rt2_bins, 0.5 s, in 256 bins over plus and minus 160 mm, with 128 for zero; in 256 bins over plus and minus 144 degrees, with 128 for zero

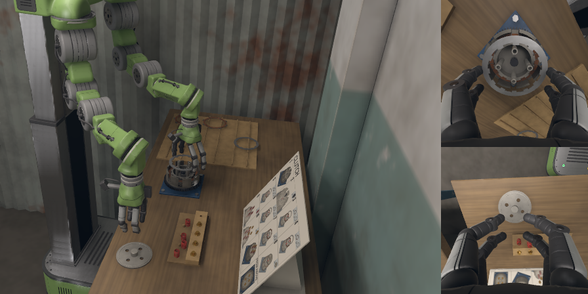R 404 -572 122, 0 0 -100, -8 100 0, 31, tips 18 -24 147, 18 23 146, -18 23 146, -18 -23 146. L 462 -162 97, 0 1 -100, -77 63 0, 105, tips 18 61 148, 18 -60 148, -18 -66 147, -18 66 147. Base. Camera 762 -1493 975, -12 85 -51, 98 18 8

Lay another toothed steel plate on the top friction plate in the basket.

0 128 128 128 128 128 128 193 128 128 128 128 128 128 128 128 128 128 128 128 127 125 115 128 128 128 72 128 128 128 128 128 128 128 128 128 128 128 128 128 128 128
